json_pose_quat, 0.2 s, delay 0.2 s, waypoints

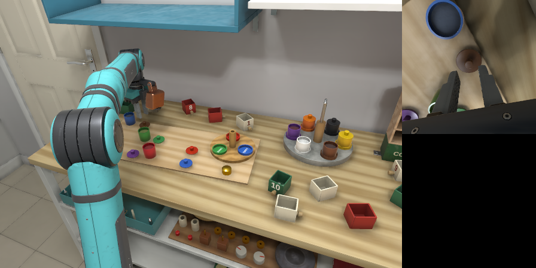R 826 108 72, 0 0 -100, 86 -51 0, 28. Camera -154 -244 641, 82 10 -57, 8 -100 -6
{"arm": {"position": [0.826, 0.108, 0.072], "rotation": [0.001, 0.867, 0.497, 0.000], "gripper": 0.028}}

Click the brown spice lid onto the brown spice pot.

{"arm": {"position": [0.826, 0.108, 0.042], "rotation": [0.001, 0.870, 0.493, -0.001], "gripper": 0.027}}
